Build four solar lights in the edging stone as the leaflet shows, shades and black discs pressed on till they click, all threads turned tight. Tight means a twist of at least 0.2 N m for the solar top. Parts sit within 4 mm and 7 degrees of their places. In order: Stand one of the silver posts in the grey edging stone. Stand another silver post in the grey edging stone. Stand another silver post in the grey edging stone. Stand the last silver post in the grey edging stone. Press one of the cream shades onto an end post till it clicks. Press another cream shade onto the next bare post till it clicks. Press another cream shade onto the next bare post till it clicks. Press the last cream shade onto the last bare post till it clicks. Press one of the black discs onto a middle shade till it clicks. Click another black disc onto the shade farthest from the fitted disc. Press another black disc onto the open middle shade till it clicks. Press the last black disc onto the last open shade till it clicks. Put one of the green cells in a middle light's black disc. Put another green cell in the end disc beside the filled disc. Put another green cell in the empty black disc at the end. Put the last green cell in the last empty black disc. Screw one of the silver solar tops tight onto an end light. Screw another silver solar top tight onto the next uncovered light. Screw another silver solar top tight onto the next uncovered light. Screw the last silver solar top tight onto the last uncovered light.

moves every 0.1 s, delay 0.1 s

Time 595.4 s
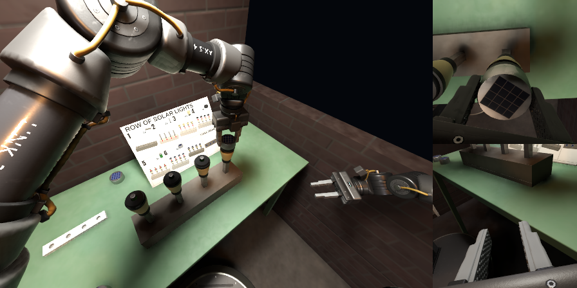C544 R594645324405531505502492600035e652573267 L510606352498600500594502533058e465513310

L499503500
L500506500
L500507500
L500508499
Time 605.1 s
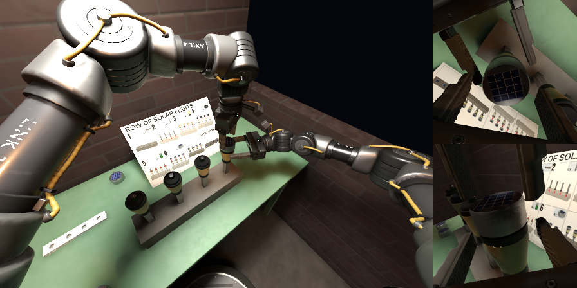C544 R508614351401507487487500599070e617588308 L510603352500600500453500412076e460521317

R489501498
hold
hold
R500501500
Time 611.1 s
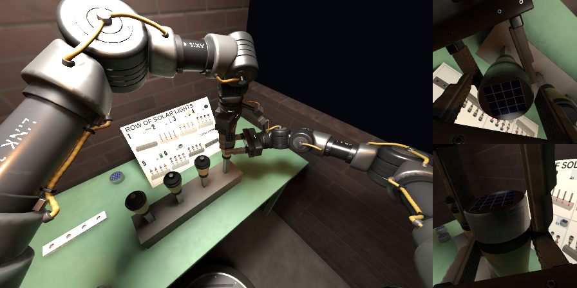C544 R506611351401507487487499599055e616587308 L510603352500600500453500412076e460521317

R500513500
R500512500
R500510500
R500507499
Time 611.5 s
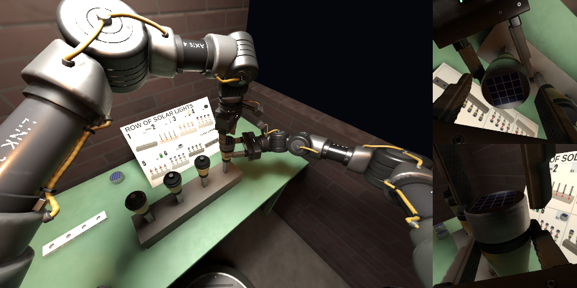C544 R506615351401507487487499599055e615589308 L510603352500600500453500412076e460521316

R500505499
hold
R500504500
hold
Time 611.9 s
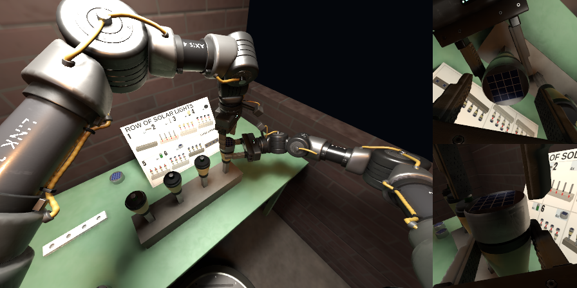C544 R506616351401506487487499599055e615589308 L510603352500600500453500412076e460521317

hold
R500503500499500499525
R501501500
R508501501
R518499502
R531498504
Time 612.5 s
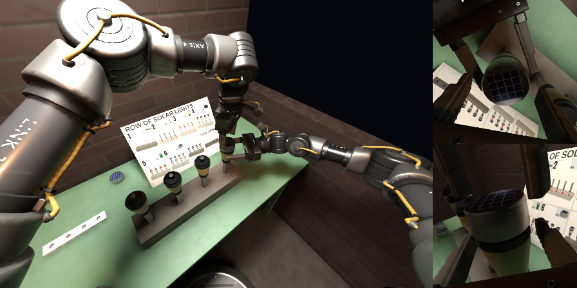C544 R508616351401507487487500599080e617588307 L510603352500600500453500412076e460521316

R541498505 L500501499500499500500
R547498506 L500503499500493500500
R546498505 L500505500499486499497e499502501
R537498505 L500507500499482499500e499502501
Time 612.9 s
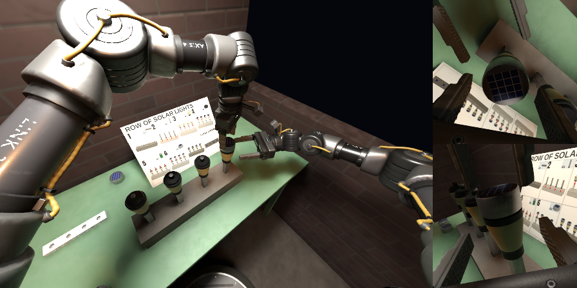C544 R524614353401507488488500599080e625584303 L510604352500600500458500409076e459522317

R525499503 L500507500500482500500e500503501
R513500501 L500508499500482500500e499505502
R504501500 L500509499500482500500e499506503
L499508499500481500500e499503502
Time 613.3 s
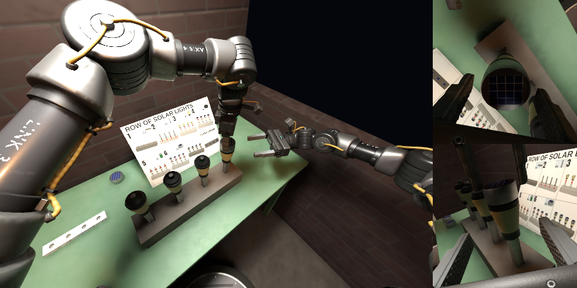C544 R533614355401507487487500599080e627583301 L510607352500600500486500401073e459523318

L499507499500482500500
L500505499500482500497e499501500
L500503499500483500497
L500501500500489500500
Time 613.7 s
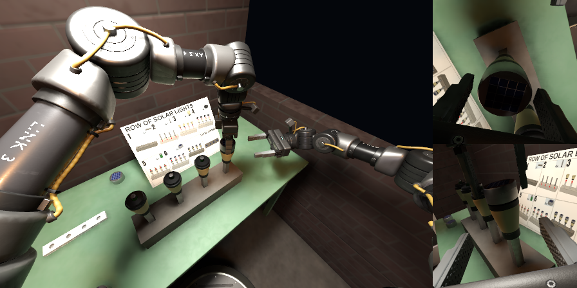C544 R533614355401507487487500599080e627583301 L510608352500600500511500401070e459524318

L500501500500495500500
hold
hold
hold
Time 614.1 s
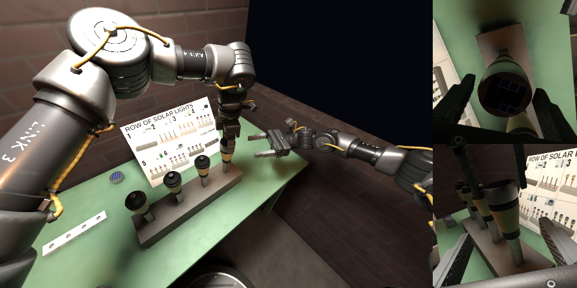C544 R533614355401507487487500599080e627583301 L510608352500600500515500401070e459525318

hold
L500501500500500500493
hold
L499501500500500500493
L499501500500500500493
hold
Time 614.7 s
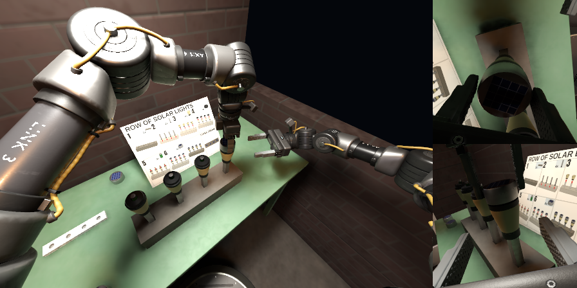C544 R533614355401507487487500599080e627583301 L510608352500600500515500401061e459525318

L500501500500500500493
L500501499500500500493
hold
L500501500500500500493
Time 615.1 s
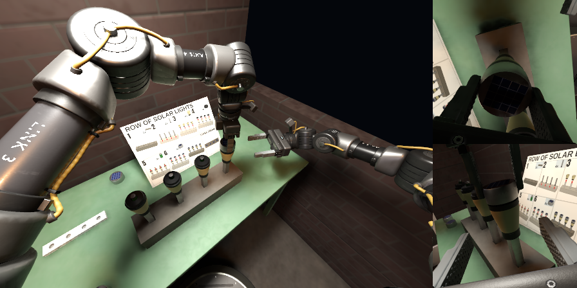C544 R533614355401507487487500599080e627583301 L510608352500600500515500401058e459525318

hold
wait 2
L500501500500523500500
L500501500500546500500
L500501499500560500500
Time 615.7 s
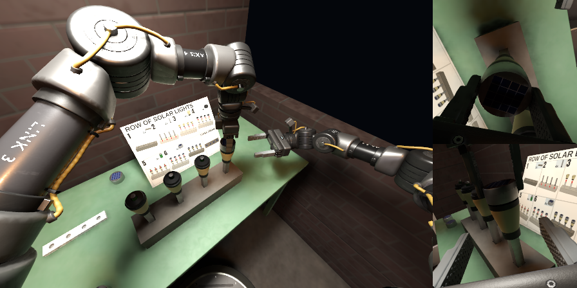C544 R533614355401507487487500599080e627583301 L510609352500600500477500403058e460523317

L500501499500559500500e504484492
L500501499500560500500
L499501499500560500500
L499501499499560500500e502494496
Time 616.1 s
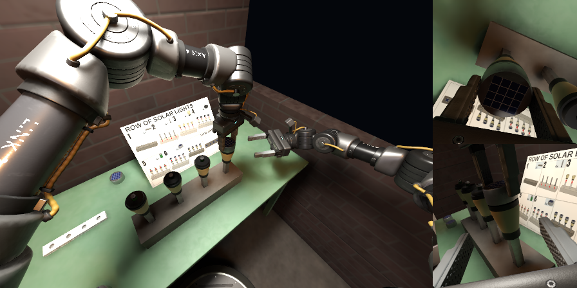C544 R533614355401507487487500599080e627583301 L510609352500600500418500442058e461518315

L499501500499560500500e501498498
L500501500499560500500e501501500
L500501499500560500500e501500500
L500501499500560500500e501499499
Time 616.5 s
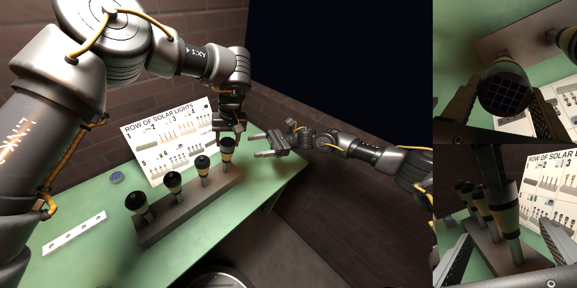C544 R533614355401507487487500599080e627583301 L510609352500600500402500521058e462517314

L499501499500560500500e500498499
L499501500500560500500e500500500
L499501500500560500500e500501501
L500501500500560500500e501500500
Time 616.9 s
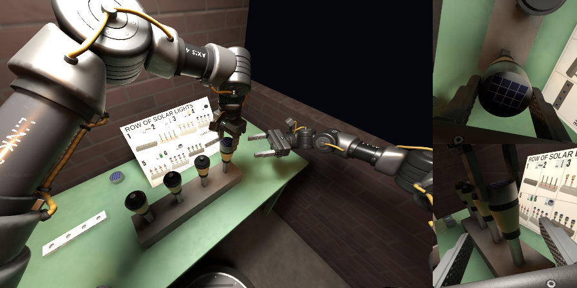C544 R533614355401507487487500599080e627583301 L510609352500600500458500591058e462517314

L500501500500560500500e501498499
L500501499500561500500e501499500
L500501499500560500500e500500500
L499501499500559500500e500501501
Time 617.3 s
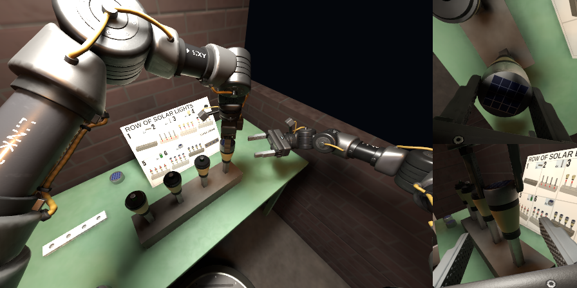C544 R533614355401507487487500599080e627583301 L510609352500600500529500596058e462517314

L499501500500559500500
R500500500 L500501500500560500500
L500501499500557500500
L500501499500537500500
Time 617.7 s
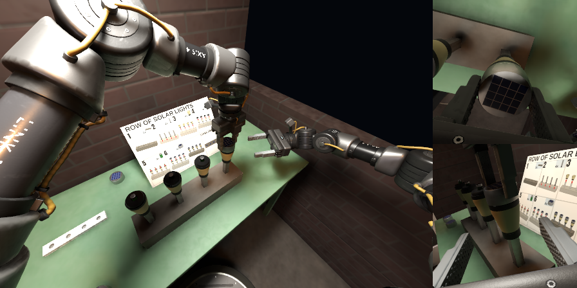C544 R533614355401507487487500599080e627583301 L510609352500600501593499538058e463514312

hold
hold
hold
hold
L500501500500500500513
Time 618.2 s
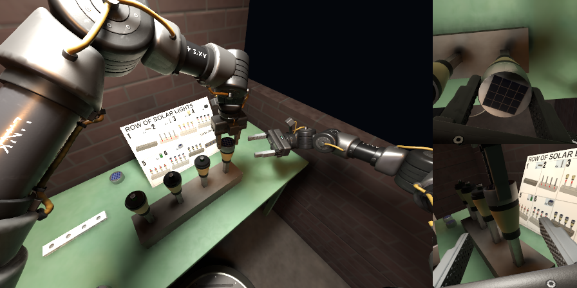C544 R533614355401507487487500599080e627583301 L510609352500600501595499533058e463513312

hold
hold
hold
L499501500499488500500
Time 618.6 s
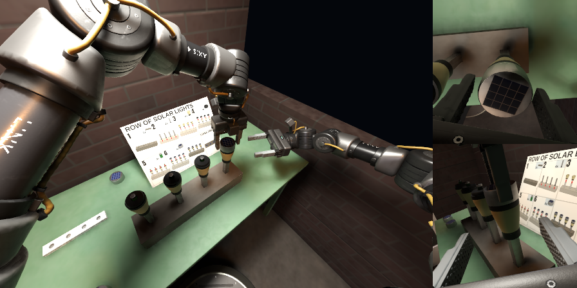C544 R533614355401507487487500599080e627583301 L510609352500600500594500533071e464514312

L499501500499466500500
L500501500500447500500
L500501500500440500500
L500501499500440500500
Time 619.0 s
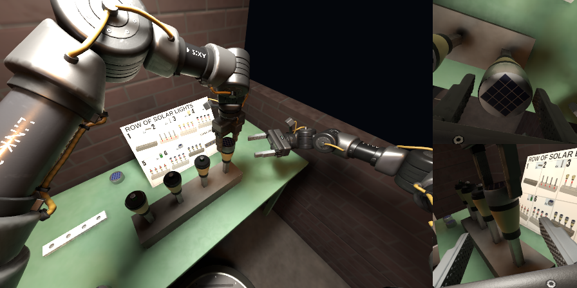C544 R533614355401507487487500599080e627583301 L510609352500600500559500581071e462517314

L500501499500440500500
L500501500500441500500
L500502500500440500500
L500501500500439500500
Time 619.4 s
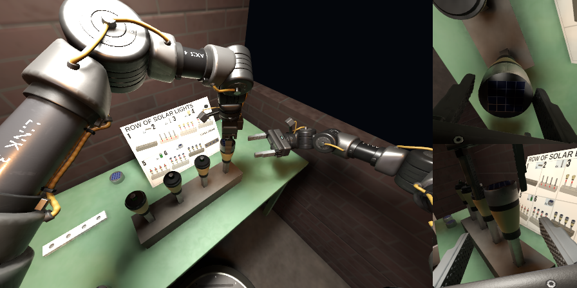C544 R533614355401507487487500599080e627583301 L510609352500600500470500595071e459523317

L499501500500440500500e499508504
L499501500500441500500e500502501
L500501500500440500500e501498499
L500501499500440500500e501500500
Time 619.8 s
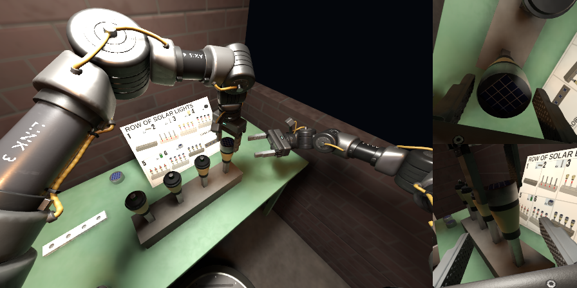C544 R533614355401507487487500599080e627583301 L510609352500600500409500542071e459525318

L500501499500439500500e501500500
L500501500500440500500e500500500
L500501500500440500500e501498499
L500500500500439500500e500498499
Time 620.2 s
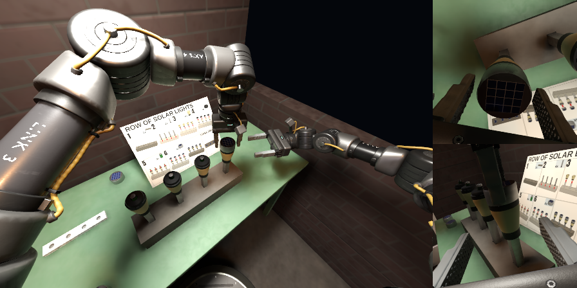C544 R533614355401507487487500599080e627583301 L510609352500600500404500472071e459525318

L500501499500440500500e500499499
L500501500500439500500e500499499
L499501500500439500500e500500500
L499500500500440500500e499500500
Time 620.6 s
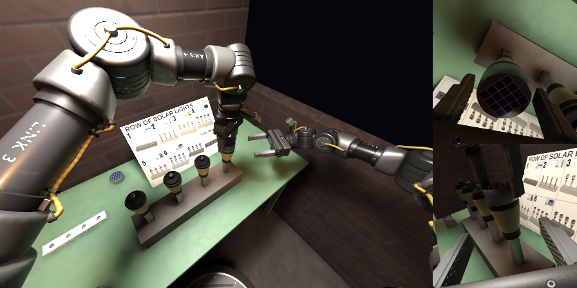C544 R533614355401507487487500599080e627583301 L510609352500600500466500406071e459525318

L500501500500440499500e499501501
L500501500500451499493e500498500
L500501500499471500500
L500501499499489500493
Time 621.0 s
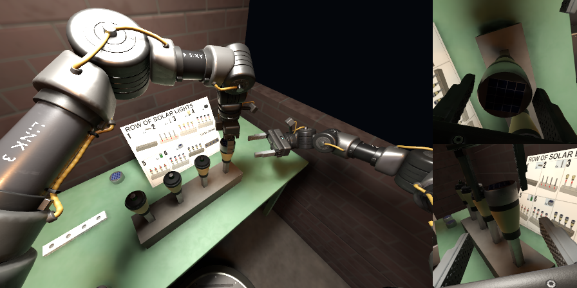C544 R533614355401507487487500599080e627583301 L510609352500600500520500402064e459525318

L500501499500498500493
hold
L499501500500500500493
hold
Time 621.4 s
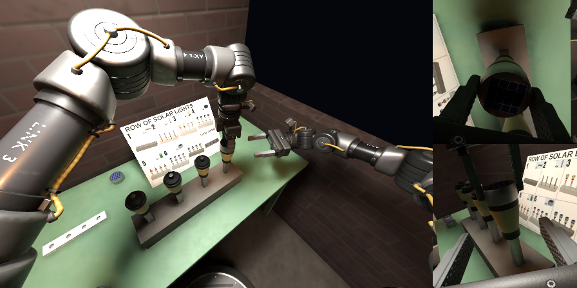C544 R533614355401507487487500599080e627583301 L510609352500600500522500403058e459525318

L500501500500500500493
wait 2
L499501500500523500500
L499501500500546500500
L500501500501559500500e504484492
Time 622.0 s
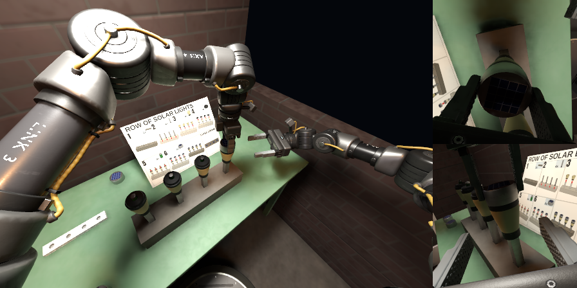C544 R533614355401507487487500599080e627583301 L510609352500600500493500400058e459524318

L500501500501560500500
L500501499501561500500
L500501500500561500500
L500501500500561500500e502493496
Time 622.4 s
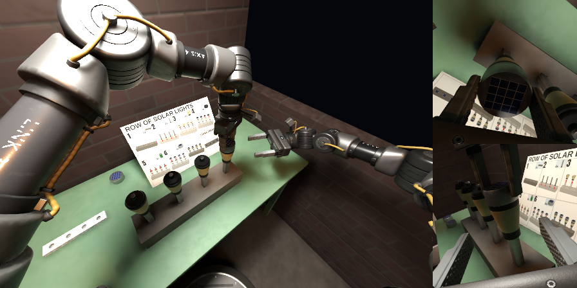C544 R533614355401507487487500599080e627583301 L510609352500600500429500430058e461518315

L500501500500560499500e500497499
L500501499500561499500e498499500
L500501499500558499500e498501501
L500501499500545500500
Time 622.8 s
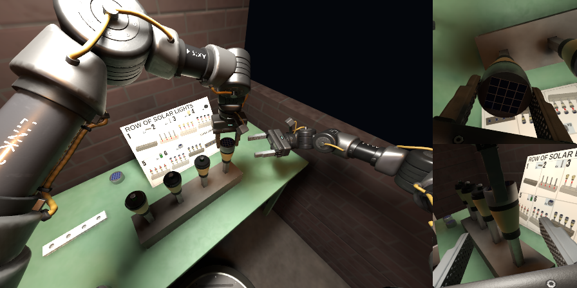C544 R533614355401507487487500599080e627583301 L510609352500600500400500505058e462517314

L500501500500531500500
L500501499499523499500e498502502
L500501499499521499500
L500501499499516499500
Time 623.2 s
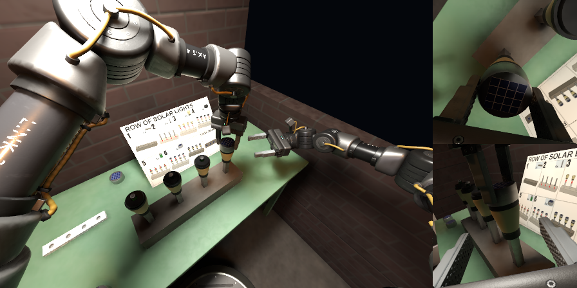C544 R533613355401507487487500599080e627583301 L510609352500600500411500546058e462518314

L500501499500511499500
L500501499500497500500
hold
hold
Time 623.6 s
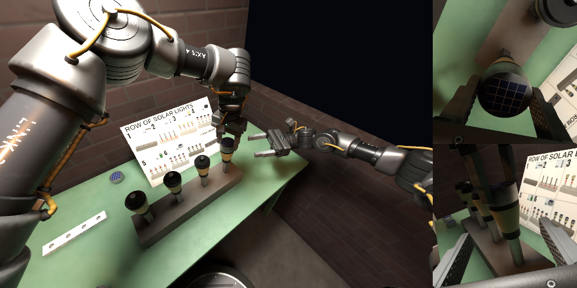C544 R533613355401507487487500599080e627583301 L510609352500600500414500551058e462518314

hold
hold
L500501500500499500515
hold
hold
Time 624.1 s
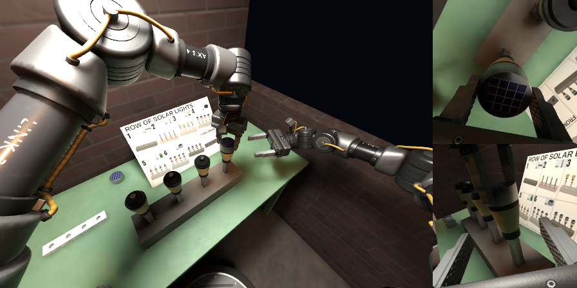C544 R533613355401507487487500599080e627583301 L510609352500600500414500550068e462518314

hold
hold
hold
L500490500
L497480500
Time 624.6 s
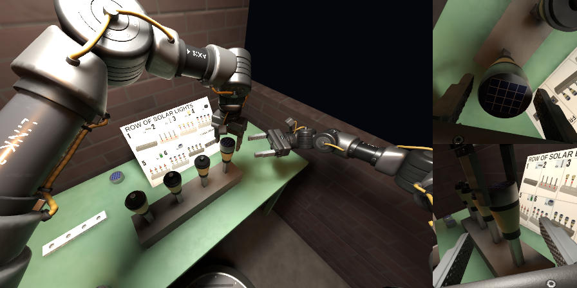C544 R533614355401507487487500599080e627583301 L510608352500600500414500550073e462517314

L481475499499498499500
L462481498498496498504
L446491498498495498500
L440500499498495498500
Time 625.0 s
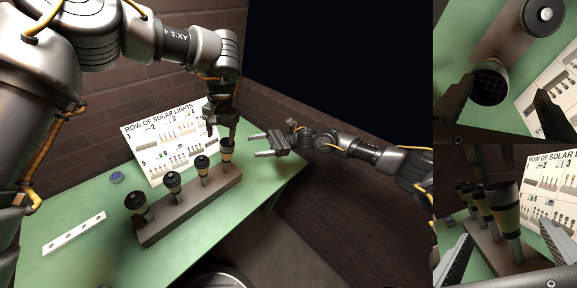C544 R533613355401507487487500599080e627583301 L498600351502600499412502547077e448510314

L440506498498495499500
L441508498498495499500
L441510498498495499500e448499497
L440511499498495499500
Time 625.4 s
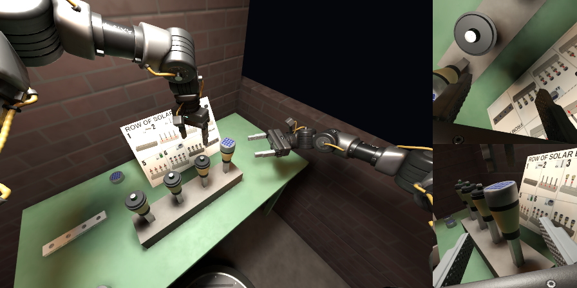C544 R533614355401507487487500599080e627583301 L474603351504600497409505540077e426510314

L440512499498495500500e451507495
L441514499499495500500e449514495
L442515499499495500500e449519495
L442515500499494500500e452518492
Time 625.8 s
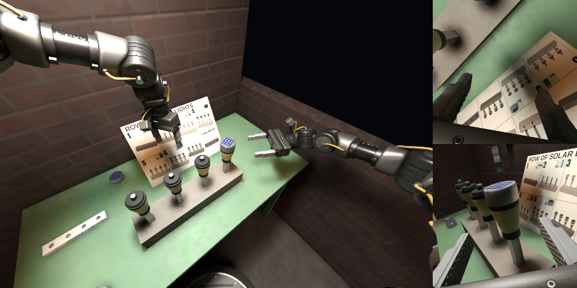C544 R533613355401507487487500599080e628583301 L448608351505600495406506533077e406515312

L442517500499494500500e454521491
L442518500500494501500e456523489
L442519500500494501500e460520487
L442520500500494501500
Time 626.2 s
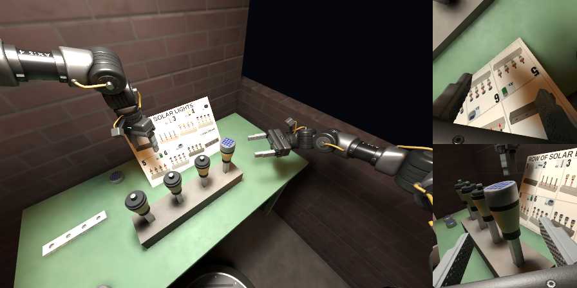C544 R533613355401507487487500599080e628583301 L428614351505600495404506526077e388523308

L444522500501495501500e468518486
L445524500501494502500e469524487
L445527501501494502500e473523488
L446529502501494502500e477523489
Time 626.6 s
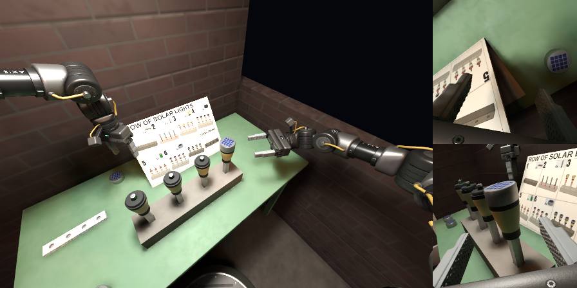C544 R533614355401507487487500599080e628583301 L403625351504600496402505517077e376532303

L449532502501494502500e479527490
L451537502502494502500
L458542503502494502500e486531494
L466546503502494502500e491535498
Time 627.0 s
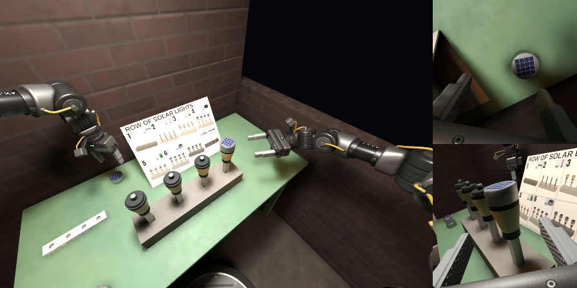C544 R533613355401507487487500599080e628583301 L386637352502600498401502510077e368543300

L480542502502495502500
L491533501501496502500
L498518501501498501500
hold
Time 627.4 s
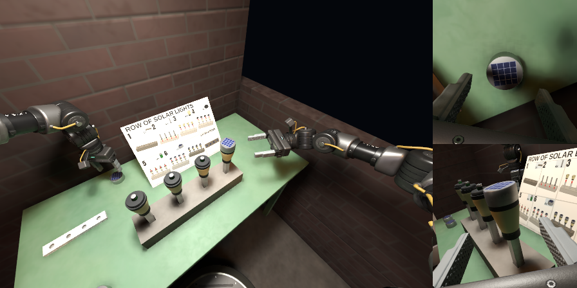C544 R533614355401507487487500599080e628583301 L380651352500600499400500504077e368553300

hold
hold
hold
L500509501
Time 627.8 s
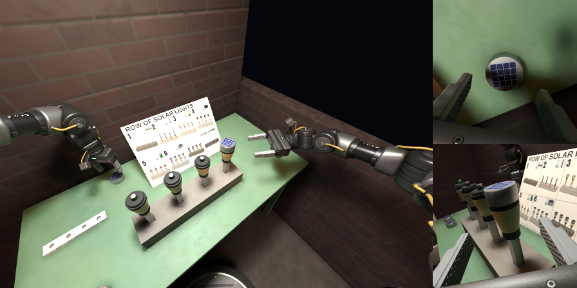C544 R533614355401507487487500599080e628583301 L380651353500600500400500504077e368553300

L500518501
L500526500
L500528500
L500527500
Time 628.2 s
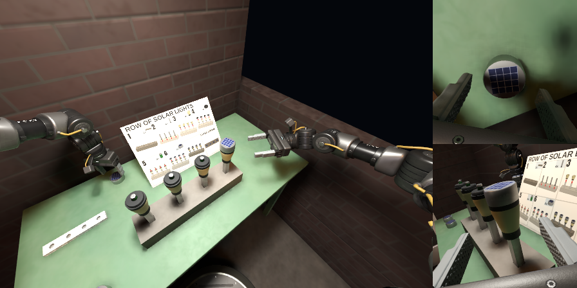C544 R533614355401507487487500599080e628583301 L380661353500600499400500504077e369558302

L500522500
L500517500
L500513500501500500460
L500508500501500500460
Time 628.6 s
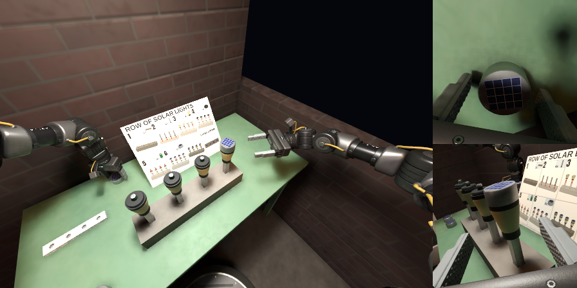C544 R533614355401507487487500599080e627583301 L380667353500600500400500504077e370563303

L500504500500500500460
L500502500500500500460
L501501500500500500490
L500501500500500500490
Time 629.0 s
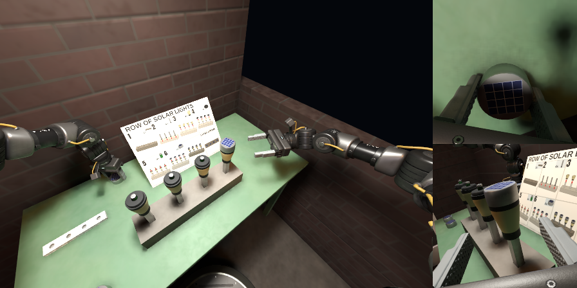C544 R533614355401507487487500599080e627583301 L380667353500600500400500504058e370563303

L500501500500500500490
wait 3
L500491500500499500500
L502479499500498500500
L507463497499494500500
